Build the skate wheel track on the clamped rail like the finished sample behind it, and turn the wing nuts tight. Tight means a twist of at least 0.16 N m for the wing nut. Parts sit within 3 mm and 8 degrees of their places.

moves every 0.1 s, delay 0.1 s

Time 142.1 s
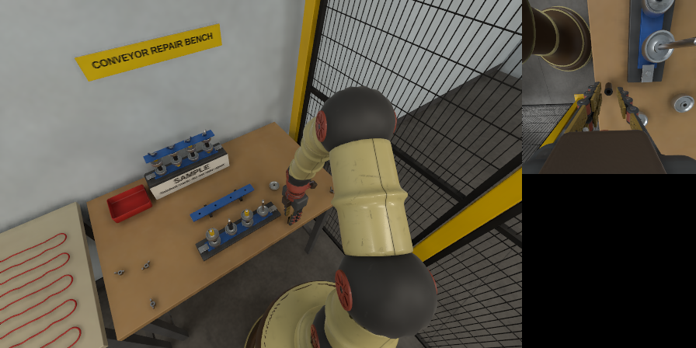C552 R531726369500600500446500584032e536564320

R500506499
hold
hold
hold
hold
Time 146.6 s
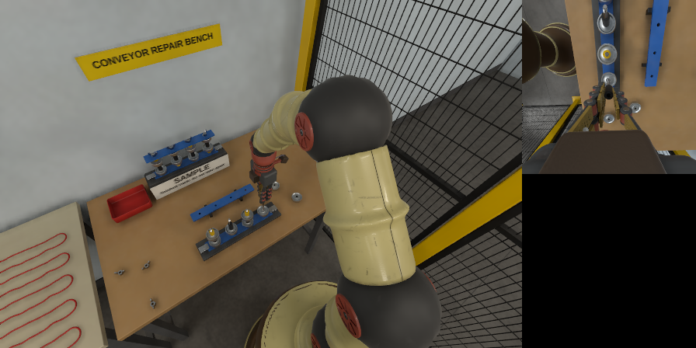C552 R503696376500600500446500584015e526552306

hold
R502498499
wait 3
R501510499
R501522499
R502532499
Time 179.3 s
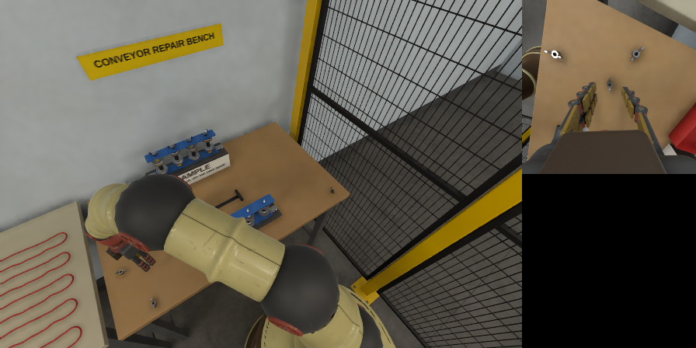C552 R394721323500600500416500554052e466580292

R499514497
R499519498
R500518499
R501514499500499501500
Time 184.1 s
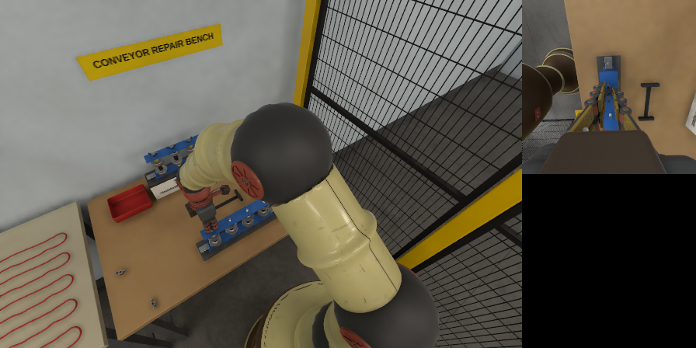C552 R455697345500600500446500584013e507552293

R501502500
R502503500
R502503500
R501504499
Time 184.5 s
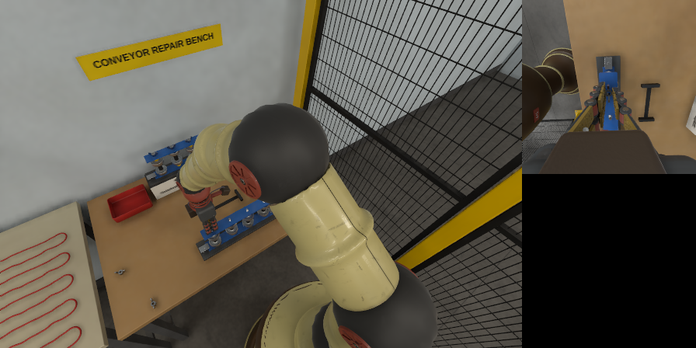C552 R455699345500600500446500584013e506553294

R502504499
hold
hold
R502500499500521500500
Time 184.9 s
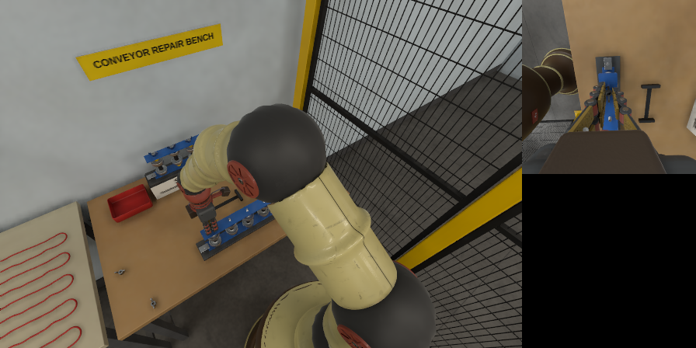C552 R455700346499600500446499584013e506553295

R502500499500543500500
R501500499500553499500
R501500499499554500500
R501500499500553500500
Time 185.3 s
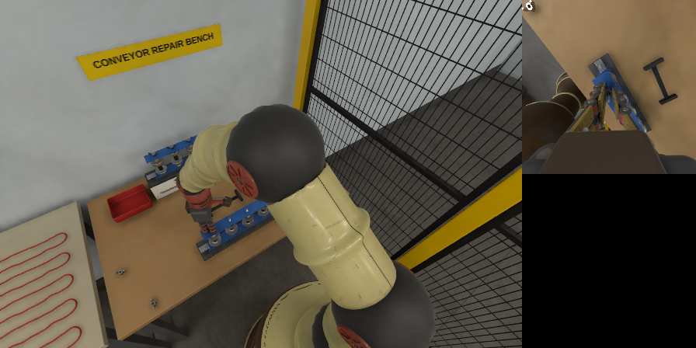C552 R455700346500600500513500599013e506553295

R501500499500553500500
R501500499500553500500
R501500499500554500500
R501500499500554500500
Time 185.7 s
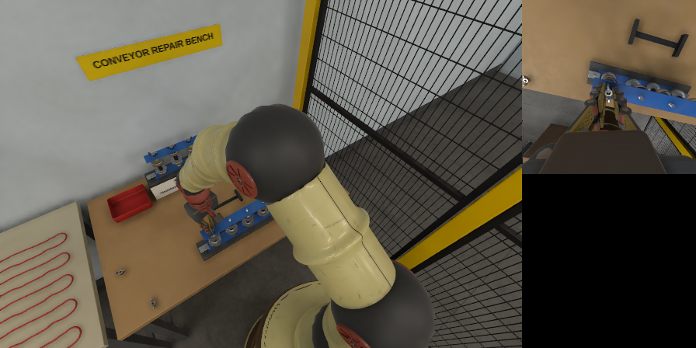C552 R455700346500600501579499561013e505553295

R501500499500554501500
R501499499500553501500
R501499499500553500500
R500499499500553500500
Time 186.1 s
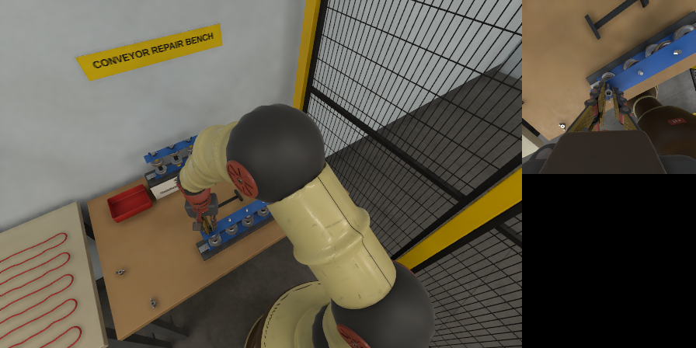C552 R455700345500600500599500487013e505553295

R500499499500553500500
R500499499500553500500
R500499499500550500500
R500499499500532501500
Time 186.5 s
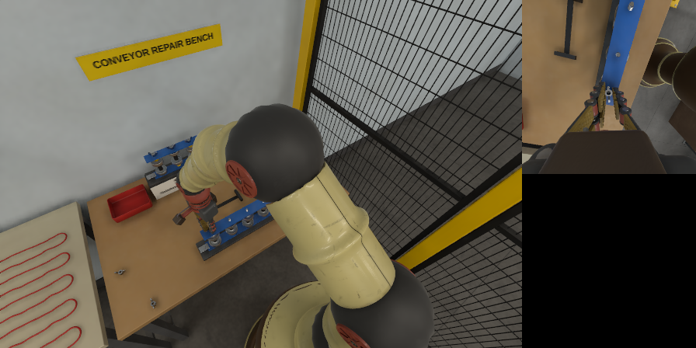C552 R455700345500600500563500422013e505553295

hold
hold
hold
R500499500500500500537
hold
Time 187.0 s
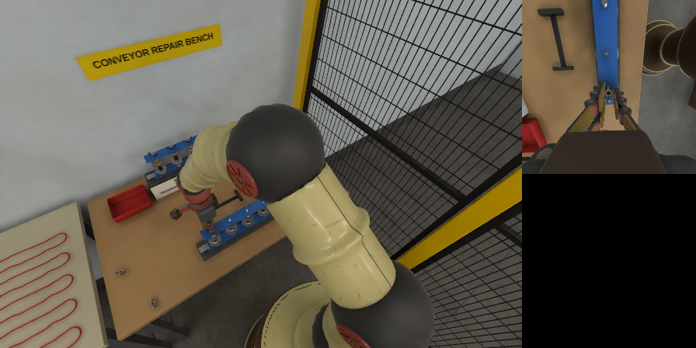C552 R455700345500600500554500416013e505553295

hold
hold
hold
R502498499
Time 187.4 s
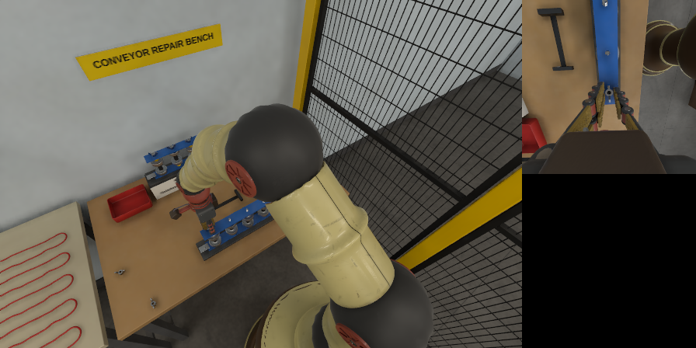C552 R455700345500600500554500416026e505554295

hold
hold
hold
hold
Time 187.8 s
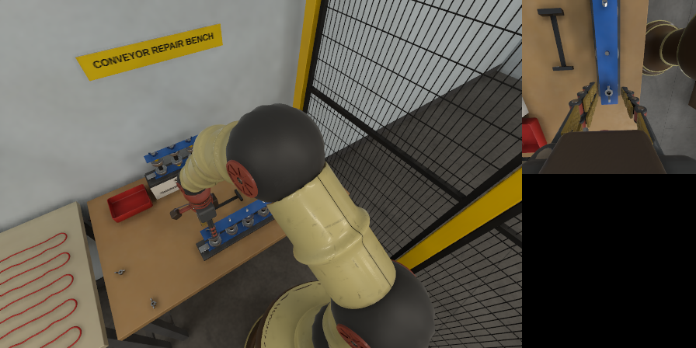C552 R455700345500600500554500416051e506553295

R495498499
R486498498
R479498506
R478498521
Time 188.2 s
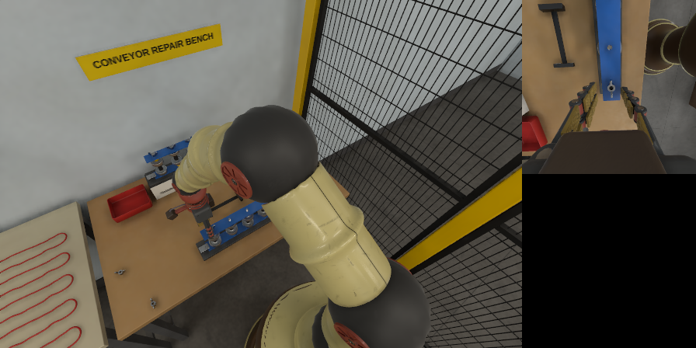C552 R449700346500600500554500416051e502555296

R489498514
R508498487501500501500
R528498477
R543497497
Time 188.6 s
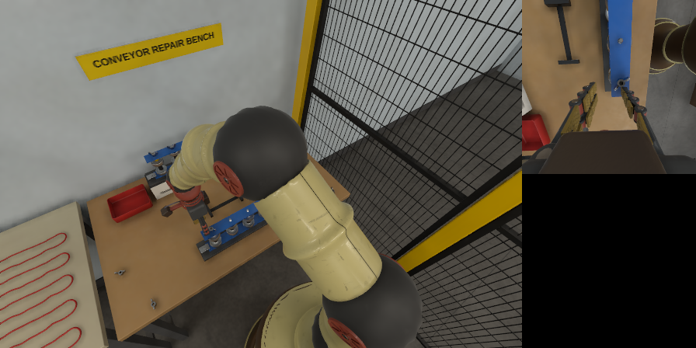C552 R450700345500600500554500416051e503555295

R536497518
R513500522
R487501508
R468500487
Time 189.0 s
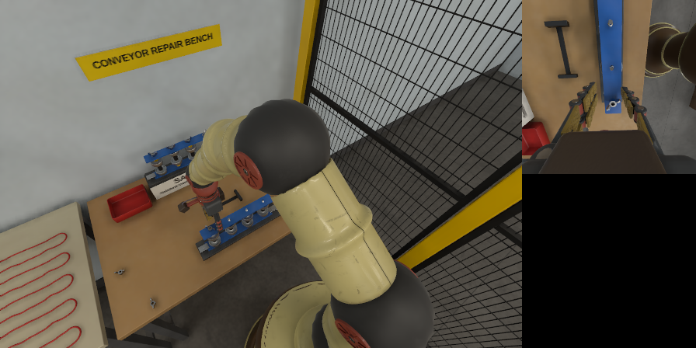C552 R457700351499600500554500416051e505554297

R465498486
R469496507
R488497508
R508497486
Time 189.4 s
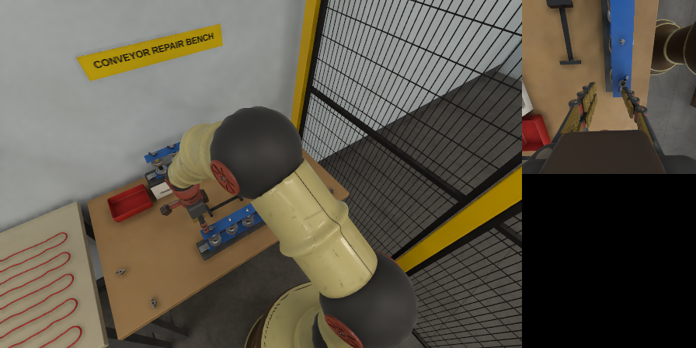C552 R447700350501600500554500416051e501557299

R529498478
R543497498
R536498518
R513500522
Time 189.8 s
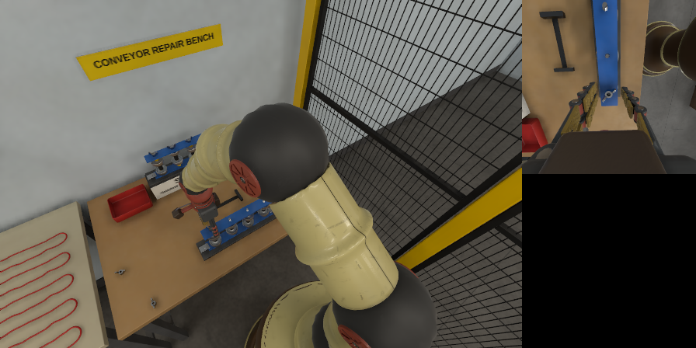C551 R458700348499600501554501416051e506553296

R487500508
R468500487
R464498486
R469496507
